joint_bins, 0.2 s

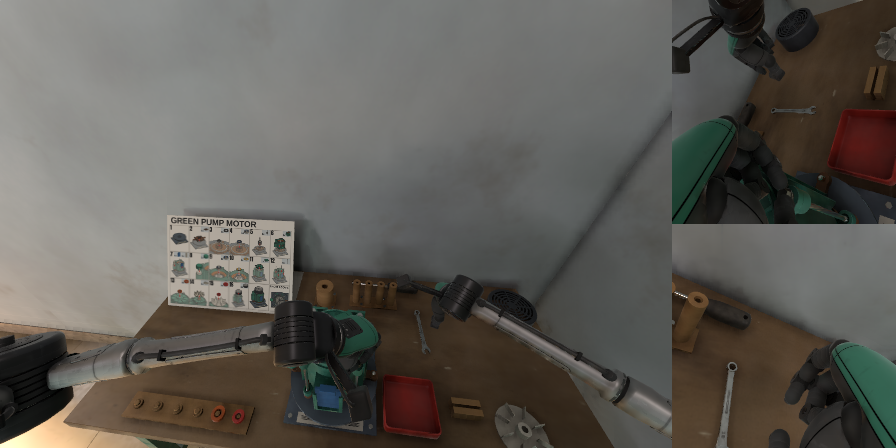R joints 40 44 -60 101 19 -75 74, 509 -199 144, 0 0 -100, 94 -34 0, 12, tips 17 28 106, 17 66 108, 6 43 74, -10 40 66, -21 39 60. L joints 45 43 -73 130 32 -67 38, 333 -5 214, 1 -1 -100, -71 71 -1, 0, tips 17 -36 106, 18 -57 108, 7 -44 76, -10 -41 68, -21 -40 61. Torso joints 376. Base. Camera 97 10 693, 82 9 -57, 11 -99 0

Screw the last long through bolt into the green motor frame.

128 128 128 128 128 128 128 33 128 128 128 128 128 128 128 128 128 128 128 128 128 128 128 128 128 128 128 128 128 128 0 127 127 128 128 129 128 128 128 128 128 128 128 128 128 128 128 128 128 128
